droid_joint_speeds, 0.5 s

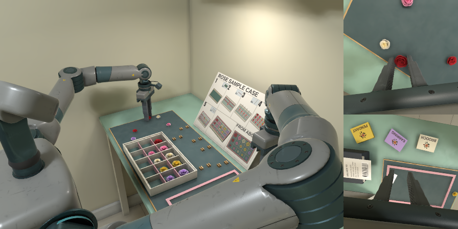R joints 131 35 -126 92 -58 81 -39, 627 -255 173, 0 0 -100, -99 13 0, 34. L joints 109 58 -114 77 -78 85 -36, 648 518 28, 0 0 -100, -80 -60 0, 31. Torso joints 527. Base. Camera 76 -581 727, 48 73 -49, 82 -57 -5

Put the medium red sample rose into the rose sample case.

[0.00, 0.00, 0.00, 0.00, 0.00, 0.00, 0.00, 0.74, 0.18, 0.04, 0.08, 0.33, 0.03, 0.18, 0.30, 0.80, 0.000, 0.000, 0.000, 0.000]
